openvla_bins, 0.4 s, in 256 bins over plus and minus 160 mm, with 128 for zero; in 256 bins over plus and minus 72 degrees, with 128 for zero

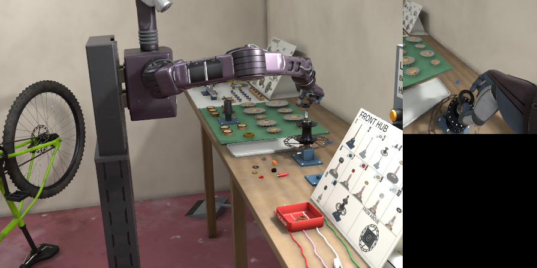R 360 -97 1785, -14 79 59, 86 -20 47, 17, tips 14 18 91, 14 58 92, 5 38 54, -9 35 48, -18 35 44. Base. Camera 673, -6 -95 -30

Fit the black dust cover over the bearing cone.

129 130 129 128 128 128 5 128 128 128 128 128 128 128 128 128 128 128 128 128 128 128 128 128 128
